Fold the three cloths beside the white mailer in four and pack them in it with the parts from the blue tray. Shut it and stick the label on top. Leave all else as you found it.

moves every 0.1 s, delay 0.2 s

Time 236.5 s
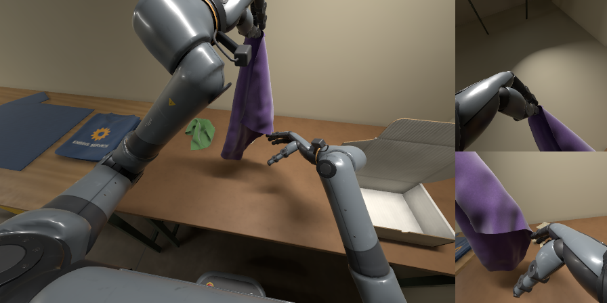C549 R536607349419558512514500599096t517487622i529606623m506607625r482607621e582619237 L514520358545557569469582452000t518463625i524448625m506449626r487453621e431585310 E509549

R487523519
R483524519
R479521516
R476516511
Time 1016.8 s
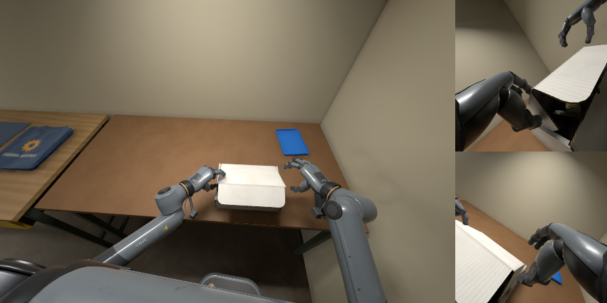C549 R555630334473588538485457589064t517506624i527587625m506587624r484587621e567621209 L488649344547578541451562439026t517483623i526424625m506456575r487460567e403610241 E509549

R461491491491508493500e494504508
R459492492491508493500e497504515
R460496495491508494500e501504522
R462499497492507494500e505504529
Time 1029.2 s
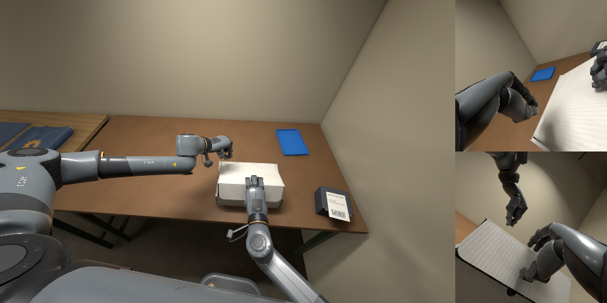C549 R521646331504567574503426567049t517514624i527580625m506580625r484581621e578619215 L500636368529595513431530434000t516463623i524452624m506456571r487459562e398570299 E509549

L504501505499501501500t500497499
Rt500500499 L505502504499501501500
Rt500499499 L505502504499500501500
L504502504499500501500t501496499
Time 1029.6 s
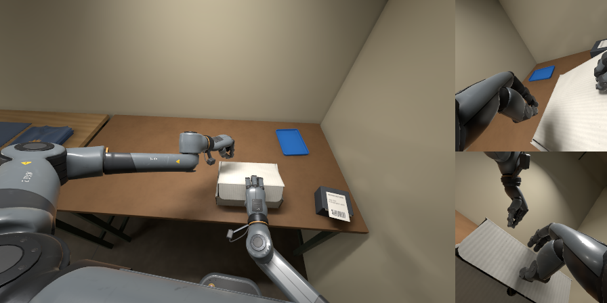C549 R521647331504567574503426567049t517514624i527580625m506580625r484581621e578619214 L502636369528595511430528434000t515463623i524452624m506456571r487459562e401569302 E509549

L504501504499500501500
L504501504499501501500m500500499
L505502504499501501500
L505502504e507494507
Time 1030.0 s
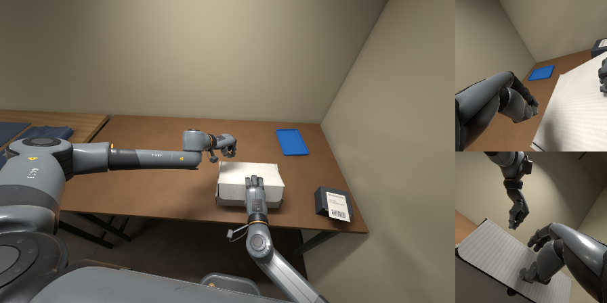C549 R521647331504567574503426567049t517514623i527580625m506580625r484581621e578619215 L504637371526596510430526434000t515463623i524452624m506456571r487459562e403567305 E509549

Rt500500501 L504502504499500501500t501497499e507494507
L504501504
L504502503499500501500
L504502503499501501500
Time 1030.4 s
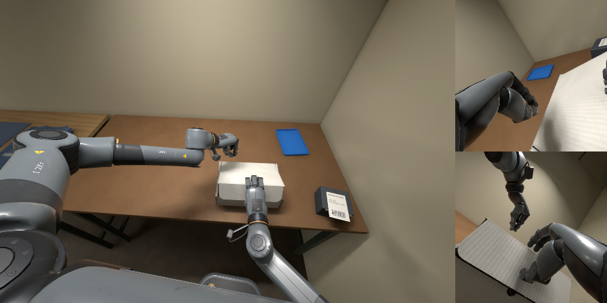C549 R520646331504567574503426567050t517514624i527580625m506580625r484581621e578619214 L506638372525596508429524434000t515463623i524452624m506456570r487459562e406565307 E509549

L504502504499501501500r500500499
L504502504499500501500
L505502504499500501500m500500499
L505502504499501501500
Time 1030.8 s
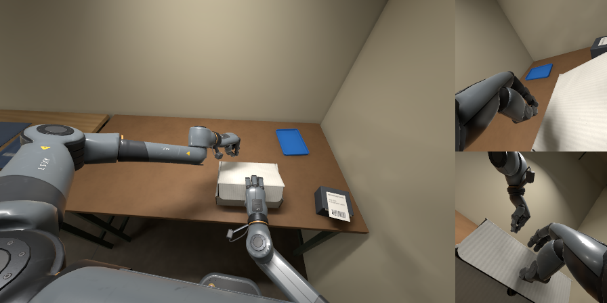C549 R520646331504567574503426567050t517514624i527580625m506580625r484581621e578619214 L508638374524597507428522434000t515463623i524452624m506456570r487459562e409564310 E509549

L505502504499501501500
L504501504499500501500
Rt500499499 L504502503499500501500
L504502504499500501500
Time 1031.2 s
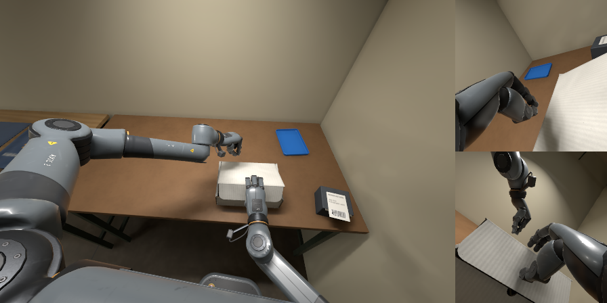C549 R520646331504567574503426567050t517514624i527580625m506580625r484581621e578619214 L509639375523597505428520434000t515463623i524452624m506456569r487459562e412562312 E509549

L504503504499500501500
L505502504499501501500
L505502503499501501500
Rt500500501 L504502503499500502500
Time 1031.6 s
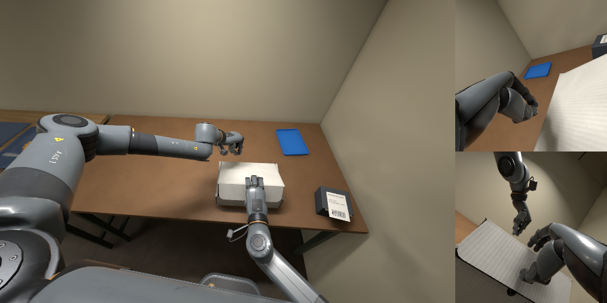C549 R521646331504567574503426567050t517513623i527580625m506580625r484581621e578619214 L511640377522598503427518434000t515463623i524452624m506456569r487459562e416560314 E509549

L504503503
Rt500501501 L505503503499501501500
L504503504499501501500t500497499i500498500
L504502504499501501500
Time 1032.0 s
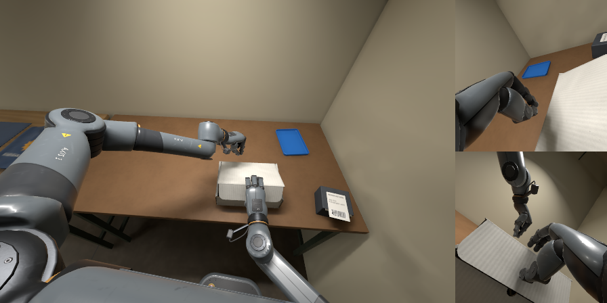C549 R520646331504567574503426567050t517513624i527580625m506580625r484581621e578619215 L513641378520598502426516435000t515463623i524452624m506456569r487459562e420559316 E509549

L504502503498500501500
L504503503498500501500
L505503503
Rt500500499 L504502504500501501500
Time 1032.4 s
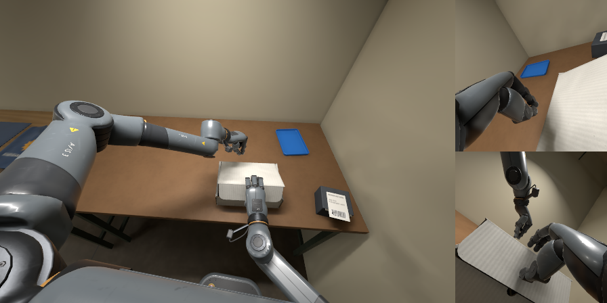C549 R521646331504567574503426567050t517513624i527580625m506580625r484581621e578619214 L515642379519598499425513435000t515463623i524452624m506456569r487459562e424556318 E509549

L504503504499501502500
L505503503
L505503503499500501500
Rt500501500 L503504503499500501500
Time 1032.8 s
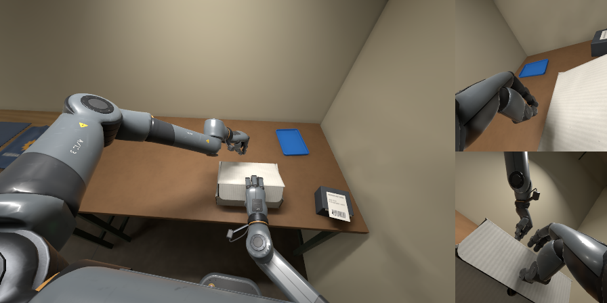C549 R521646331504567574503426567050t517513623i527580625m506580625r484581621e578619214 L517644380517599498424511435000t515463623i524452624m506456569r487459562e429553320 E509549

L504503503499500501500
L504504502
L504504502499501501500
Rt500502501 L503504503
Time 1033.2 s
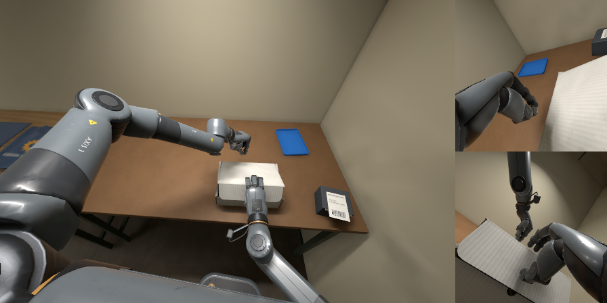C549 R520646331504567574503426567050t517513623i527580625m506580625r484581621e578619214 L519645381516599496424509435000t515463623i524452624m506456569r487459562e434552321 E509549

L504503504499500501500
L504504503
L505503502499500501500t501496499
L504503503499501501500
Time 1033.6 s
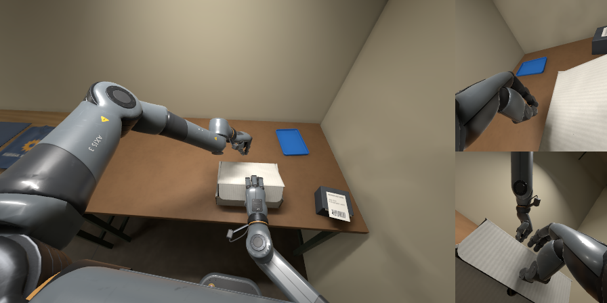C549 R520646331504567574503426567050t517513624i527580625m506580625r484581621e578619214 L520647382515599495424508436000t515463623i524452624m506456569r487459562e441549322 E509549

L503503504e520492501
L503505503500500501500e512499500
L502507502499500502500t501497499e511503500
L502505503e512501499
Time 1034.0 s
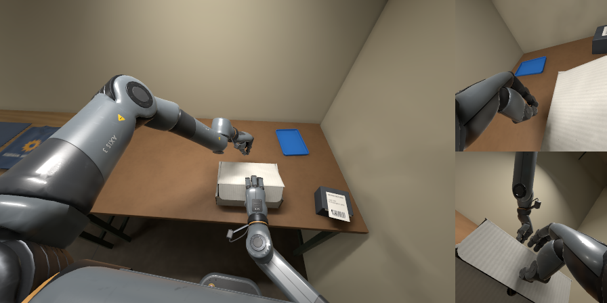C549 R520647331503567574503426567049t517514624i527580625m506580625r484581621e578619215 L522649383513599493423506436000t515462623i524452624m506456569r487459562e449546322 E509549

Rt501501499 L502504502
L503504502499500500500
L503505502
L503505502499500501500
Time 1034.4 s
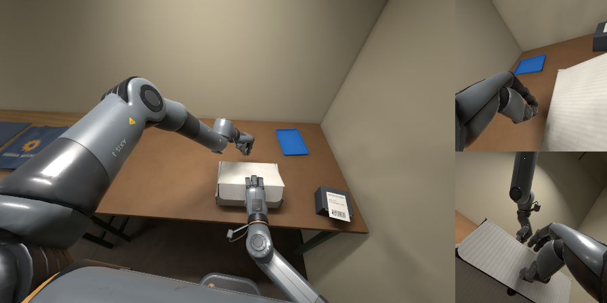C549 R521647331504567574503426567049t517514623i527580625m506580625r484581621e578619214 L523651384512599492423504436000t515463623i524452624m506456569r487459562e455546322 E509549

L502505502
Rt500501500 L503504502500501501500
L502505502e507507500
L503505502e504507499
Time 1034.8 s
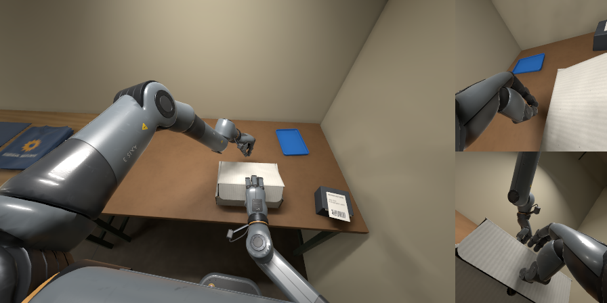C549 R521647331504567574503426567050t517514623i527580625m506580625r484581621e578619214 L524653385511599491422503437000t515463623i524452624m506456569r487459562e460548321 E509549

Rt500501501 L503506502499500501500e503510499
L503505502
L502505501
L501506500499500500500
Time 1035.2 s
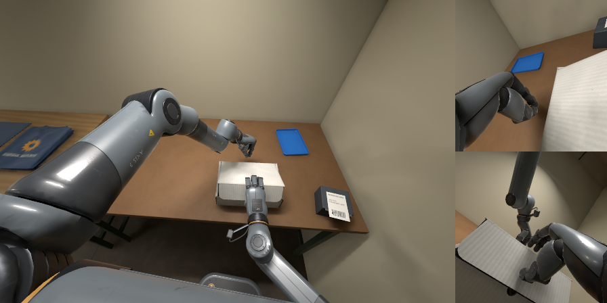C549 R520646331504567574503426567049t517514624i527580625m506580625r484581621e578619214 L525654386510599490422501437000t515463623i524452624m506456569r487459562e462551321 E509549

L500506500
L500505501
L500506500
L500506501
